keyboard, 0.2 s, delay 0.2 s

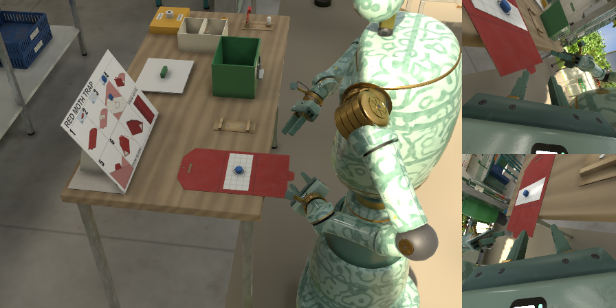R 175 1153 1401, -63 48 -61, -34 54 77, 47. L 187 1158 1160, -21 26 94, 65 -68 33, 40. Base. Camera 1201, -1 67 74, 100 2 0

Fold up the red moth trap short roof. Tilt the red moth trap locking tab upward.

R> d3 f2 s12 k4 e2 j1
